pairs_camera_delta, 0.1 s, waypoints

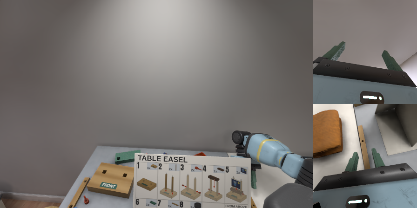R 415 368 596, -7 95 -29, -100 -5 8, 40. L -554 -286 291, -26 -43 87, -91 41 -7, 110. Base. Camera 657, 0 -89 -46

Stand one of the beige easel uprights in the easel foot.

R: position x=+0 y=+9 z=+1 rotation rx=+0.5 ry=-0.1 rz=+0.7 | L: position x=+0 y=+0 z=-1 rotation rx=+0.2 ry=+0.0 rz=+0.3 | base forward=+0 left=+0 turn_left=+0.0
